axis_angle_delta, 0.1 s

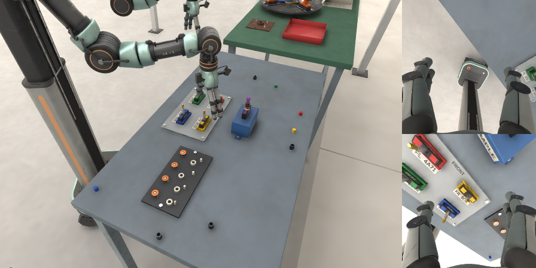R 537 -223 934, 0 0 -100, 38 -93 0, 126, tips 0 -76 145, 12 74 147, -12 73 147. L 509 258 994, 0 0 -100, 31 -95 0, 126, tips 0 75 145, 12 -74 147, -12 -74 147. Base. Camera 461 -966 1512, 5 71 -70, 100 -7 0

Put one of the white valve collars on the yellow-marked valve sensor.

right position: -0.2 -0.5 -0.1; rotation: 0.00 0.02 1.00 2.5; gripper: 10.9; thumb: 0.0 1.3 0.0; index: 0.0 -1.2 0.0; middle: 0.0 -1.1 -0.1
left position: 0.0 0.0 0.0
base: 0.0 0.0 0.0
